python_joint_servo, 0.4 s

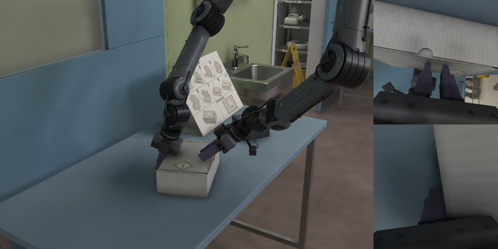R joints 43 -3 -98 28 -34 -33 55, 496 -96 878, 27 -18 -94, -79 52 -33, 0. L joints 22 27 -96 81 29 -25 47, 374 20 951, 64 -43 -64, 55 83 0, 20. Torso joints 754. Base. Camera 877 1222 1574, -32 -87 -37, -94 35 -2
right.servo_j([0.753, -0.044, -1.703, 0.486, -0.599, -0.577, 0.963])
right.gripper.move(0.000)
left.servo_j([0.380, 0.478, -1.681, 1.414, 0.503, -0.439, 0.828])
left.gripper.move(0.020)
torso.move(0.754)
base.move(0.000, 0.000, 0.000)

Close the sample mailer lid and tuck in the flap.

right.servo_j([0.747, -0.045, -1.713, 0.488, -0.587, -0.586, 0.965])
left.servo_j([0.373, 0.468, -1.680, 1.391, 0.504, -0.426, 0.830])
